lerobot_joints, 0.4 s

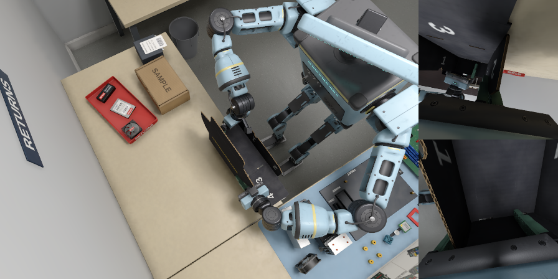R joints 123 25 -113 110 82 -71 -14, 460 -97 846, 11 -4 -99, 98 18 10, 108. L joints 90 44 -79 79 145 -53 92, 564 125 886, 2 -93 -37, 100 3 -1, 3. Torso joints 408. Base. Camera 789 270 1958, -18 -31 -94, -87 50 0
{"right_j1.pos": 123.0, "right_j2.pos": 25.2, "right_j3.pos": -113.3, "right_j4.pos": 109.7, "right_j5.pos": 81.6, "right_j6.pos": -70.7, "right_j7.pos": -14.2, "right_grip.pos": 99, "left_j1.pos": 90.1, "left_j2.pos": 44.5, "left_j3.pos": -79.3, "left_j4.pos": 78.9, "left_j5.pos": 144.8, "left_j6.pos": -52.9, "left_j7.pos": 92.3, "left_grip.pos": 2, "t1.pos": 408.4, "forward.pos": 0.0, "left.pos": 0.0, "turn_left.pos": 0.0}

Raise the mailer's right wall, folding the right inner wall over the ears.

{"right_j1.pos": 120.0, "right_j2.pos": 23.1, "right_j3.pos": -115.9, "right_j4.pos": 109.6, "right_j5.pos": 73.2, "right_j6.pos": -69.3, "right_j7.pos": -7.0, "right_grip.pos": 98, "left_j1.pos": 90.1, "left_j2.pos": 44.3, "left_j3.pos": -79.3, "left_j4.pos": 77.0, "left_j5.pos": 144.5, "left_j6.pos": -54.7, "left_j7.pos": 91.0, "left_grip.pos": 0, "t1.pos": 407.8, "forward.pos": -0.1, "left.pos": 0.0, "turn_left.pos": 0.0}
